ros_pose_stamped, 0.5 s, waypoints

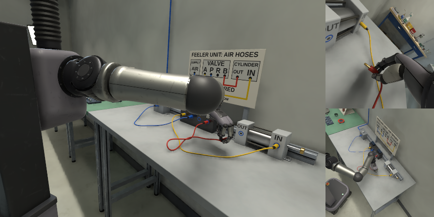R 346 -487 57, 5 -3 -100, -58 -82 -1, 7, tips 12 30 105, 19 50 105, 6 49 105, -9 36 47. Base. Camera -286 -524 319, 88 40 -26, 43 -90 5
pose: {position: {x: 0.3457, y: -0.4866, z: 0.0571}, orientation: {x: 0.953, y: -0.302, z: 0.031, w: 0.006}}
gripper: {position: 0.0073}
thumb: {thumb_x: 0.0123, thumb_y: 0.0296, thumb_z: 0.1045}
index: {index_x: 0.0195, index_y: 0.0499, index_z: 0.1053}
middle: {middle_x: 0.0057, middle_y: 0.0493, middle_z: 0.1046}
ring: {ring_x: -0.0091, ring_y: 0.0362, ring_z: 0.0466}
base: {forward: 0.0000, left: 0.0000, turn_left: 0.000}

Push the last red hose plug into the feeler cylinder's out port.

pose: {position: {x: 0.3912, y: -0.5118, z: 0.0538}, orientation: {x: 0.956, y: -0.292, z: 0.039, w: 0.008}}
gripper: {position: 0.0000}
thumb: {thumb_x: 0.0144, thumb_y: 0.0484, thumb_z: 0.0972}
index: {index_x: 0.0179, index_y: 0.0397, index_z: 0.1016}
middle: {middle_x: 0.0047, middle_y: 0.0415, middle_z: 0.1009}
ring: {ring_x: -0.0091, ring_y: 0.0363, ring_z: 0.0465}
base: {forward: 0.0002, left: -0.0001, turn_left: 0.000}
